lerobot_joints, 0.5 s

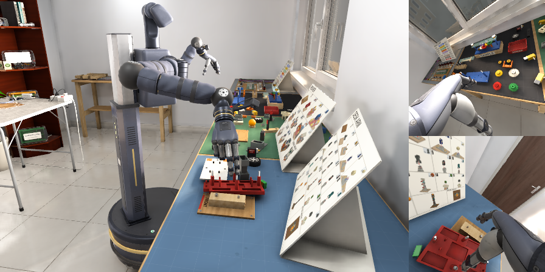R joints 85 144 -99 107 44 -74 101, 8 -761 855, 3 -17 -99, -55 -83 12, 96, tips 15 -11 124, 24 104 125, 6 105 125, -10 40 66, -21 39 60. L joints 56 34 -17 111 41 -115 28, 552 265 996, 0 0 -100, -100 0 0, 96, tips 15 12 123, 21 -106 124, 4 -106 125, -13 -107 122, -28 -104 102. Torso joints 580. Base. Camera -448 -1379 1216, 47 82 -33, 87 -50 0
{"right_j1.pos": 84.9, "right_j2.pos": 143.7, "right_j3.pos": -98.9, "right_j4.pos": 107.3, "right_j5.pos": 44.5, "right_j6.pos": -73.5, "right_j7.pos": 101.0, "right_grip.pos": 100, "right_thumb_x.pos": 14.8, "right_thumb_y.pos": -10.5, "right_thumb_z.pos": 123.5, "right_index_x.pos": 23.6, "right_index_y.pos": 104.4, "right_index_z.pos": 124.6, "right_middle_x.pos": 6.5, "right_middle_y.pos": 104.6, "right_middle_z.pos": 125.2, "right_ring_x.pos": -9.9, "right_ring_y.pos": 39.9, "right_ring_z.pos": 65.8, "right_little_x.pos": -21.4, "right_little_y.pos": 39.1, "right_little_z.pos": 59.6, "left_j1.pos": 56.0, "left_j2.pos": 33.8, "left_j3.pos": -17.2, "left_j4.pos": 110.7, "left_j5.pos": 41.3, "left_j6.pos": -115.1, "left_j7.pos": 28.1, "left_grip.pos": 100, "left_thumb_x.pos": 15.0, "left_thumb_y.pos": 12.0, "left_thumb_z.pos": 123.1, "left_index_x.pos": 21.1, "left_index_y.pos": -105.7, "left_index_z.pos": 124.2, "left_middle_x.pos": 4.0, "left_middle_y.pos": -106.2, "left_middle_z.pos": 125.3, "left_ring_x.pos": -12.6, "left_ring_y.pos": -106.9, "left_ring_z.pos": 121.5, "left_little_x.pos": -28.2, "left_little_y.pos": -104.4, "left_little_z.pos": 102.2, "t1.pos": 580.5, "forward.pos": 0.0, "left.pos": 0.0, "turn_left.pos": 0.0}

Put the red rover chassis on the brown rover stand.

{"right_j1.pos": 87.8, "right_j2.pos": 145.0, "right_j3.pos": -104.6, "right_j4.pos": 113.7, "right_j5.pos": 36.1, "right_j6.pos": -71.3, "right_j7.pos": 108.1, "right_grip.pos": 100, "right_thumb_x.pos": 14.8, "right_thumb_y.pos": -11.4, "right_thumb_z.pos": 123.5, "right_index_x.pos": 23.5, "right_index_y.pos": 104.9, "right_index_z.pos": 124.5, "right_middle_x.pos": 6.4, "right_middle_y.pos": 105.3, "right_middle_z.pos": 125.1, "right_ring_x.pos": -9.9, "right_ring_y.pos": 39.8, "right_ring_z.pos": 65.7, "right_little_x.pos": -21.5, "right_little_y.pos": 39.2, "right_little_z.pos": 59.5, "left_j1.pos": 55.9, "left_j2.pos": 33.8, "left_j3.pos": -17.2, "left_j4.pos": 110.7, "left_j5.pos": 41.3, "left_j6.pos": -115.0, "left_j7.pos": 28.1, "left_grip.pos": 100, "left_thumb_x.pos": 15.0, "left_thumb_y.pos": 12.0, "left_thumb_z.pos": 123.1, "left_index_x.pos": 21.1, "left_index_y.pos": -105.7, "left_index_z.pos": 124.2, "left_middle_x.pos": 4.0, "left_middle_y.pos": -106.2, "left_middle_z.pos": 125.3, "left_ring_x.pos": -12.6, "left_ring_y.pos": -106.9, "left_ring_z.pos": 121.5, "left_little_x.pos": -28.2, "left_little_y.pos": -104.4, "left_little_z.pos": 102.2, "t1.pos": 580.5, "forward.pos": 0.0, "left.pos": 0.0, "turn_left.pos": 0.0}
